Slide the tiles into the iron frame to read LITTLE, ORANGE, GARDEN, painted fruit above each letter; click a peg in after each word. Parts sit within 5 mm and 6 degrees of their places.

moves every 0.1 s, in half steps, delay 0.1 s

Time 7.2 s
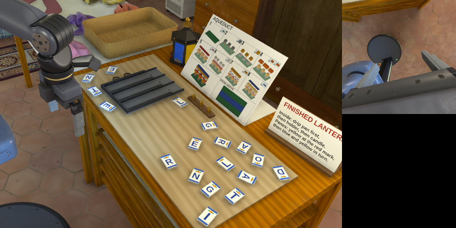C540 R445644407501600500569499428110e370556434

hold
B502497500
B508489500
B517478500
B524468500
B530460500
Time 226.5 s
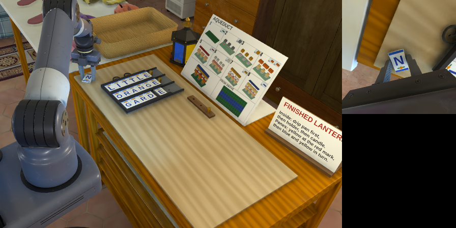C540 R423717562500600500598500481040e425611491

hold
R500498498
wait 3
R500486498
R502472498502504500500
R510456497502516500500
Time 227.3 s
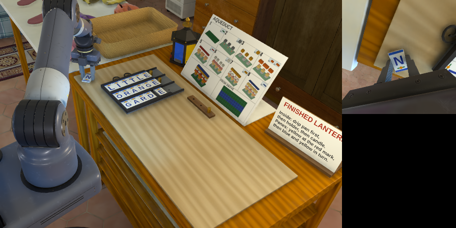C540 R423717562500600500598500481034e425611491

R522448493500532500500
R553452489500548500500
R583466485500560500500
R599484482500564500500
R603494484500564500500
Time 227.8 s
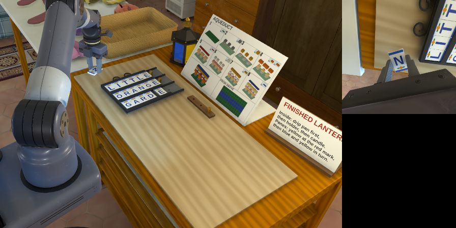C540 R434705560500600500585500448034e431603487

R605498483500566500500
R605498483500566500500
R603498483500564498500
R605498483500566498500
R605498483500566500500
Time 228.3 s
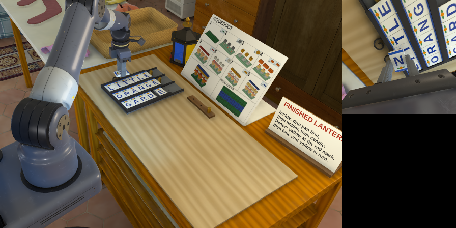C540 R463704556500600500539500408034e446602485

R605498483500566500500
R605498483500564498500
R603498483500564498500
R603500483500564498500
R599504482500564498500
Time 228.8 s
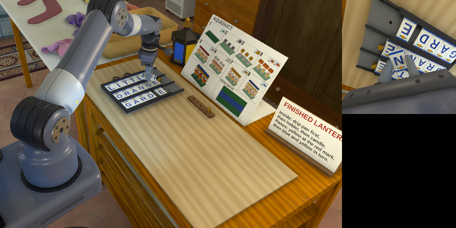C540 R492704552500600500477500403034e462607483

R583512485500566500500
R563520490500564500500
R536522494500550498500
R518520495500538498500
R506512496500520498500
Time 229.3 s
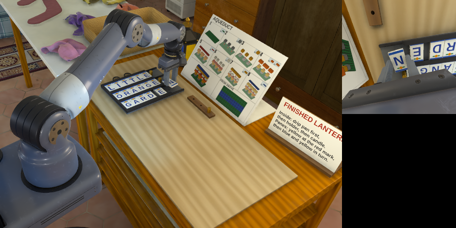C540 R512709549499600500427499432034e472617482

R502506498
R500502498502502500500
hold
hold
hold
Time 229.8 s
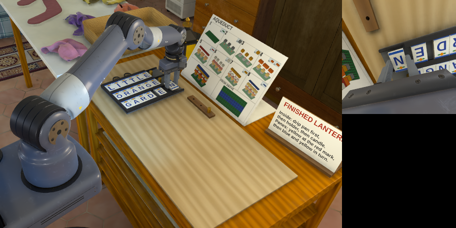C540 R513711549500600500421500439034e473619482

R498504498
R498510498500498500500
R498514498
R500512500
R500508498
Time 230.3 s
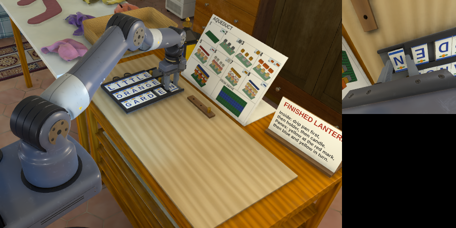C540 R513714549500600500421500438034e473620482

R498502496
R494500494
R491500491
R485498487
R483498485
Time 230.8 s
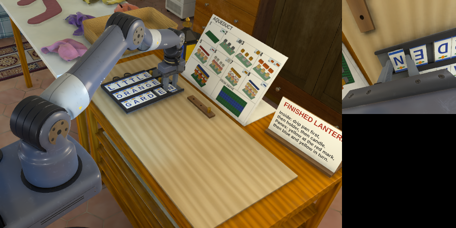C540 R512714548500600500421500438034e473619482

R487498487
R491500489500500500510
R494500494500500500507
hold
hold
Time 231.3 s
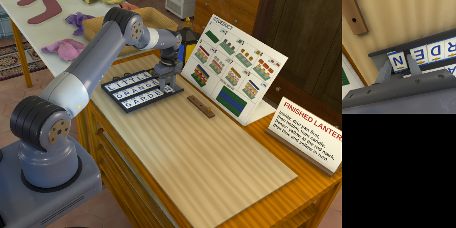C540 R509715545500600500421500438041e471615481

R500496498498500502500
R500494498491500509500
R502492500487500519500
R502492500483500523500
R498492496483500521500
R493494492491500513500
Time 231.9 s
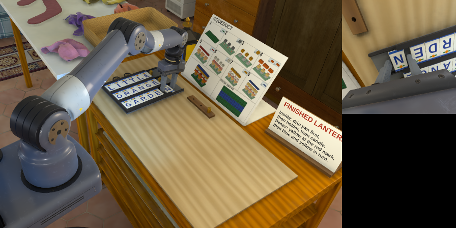C540 R509713546488599491422485439041e474626483

R487496487
R485498485
R485498487
R491498491
R494498494
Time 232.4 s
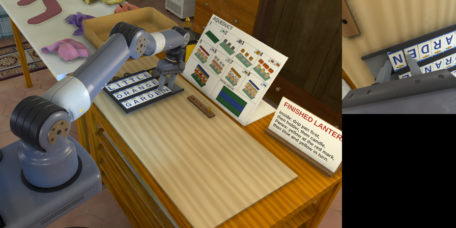C540 R506713543482597487423478440041e475627483

hold
hold
hold
R502486498502500494500
R504474498507500490500
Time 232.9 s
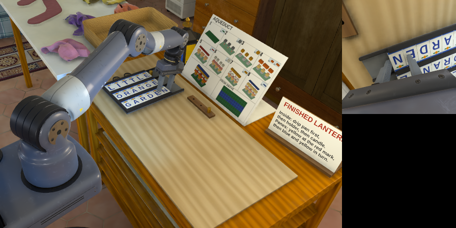C540 R505713543483598487423478440041e474625483

R512460493511500487500
R527456484513500485489
R552462467513500483500
R571478452513500485500
R582490443509500491500
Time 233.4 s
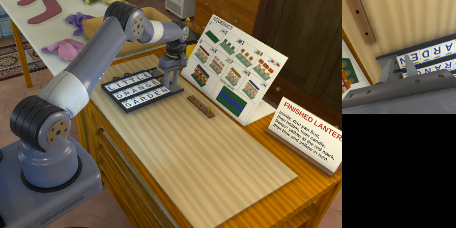C540 R514704538497600497421496439030e473609477

R582496441
R584498439500500498500
R580498439
R580498439
R576502445
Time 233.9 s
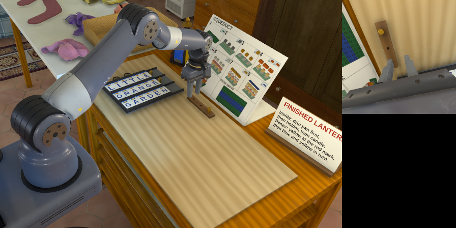C540 R537703522500600500421500438030e483606468

R563506454
R548508463
R532510474
R517512485
R506508492
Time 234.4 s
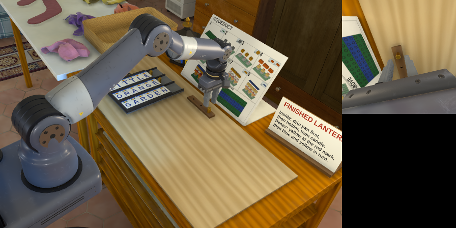C540 R551705512500600500421500438030e492611462

R502504498
hold
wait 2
R498498498
R498500498
R496508502
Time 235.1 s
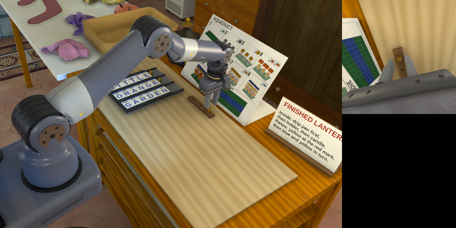C540 R551707511500600500421500438030e493612462

R496518506
R496522504
R498520500502500500496
R500510498
R500504498
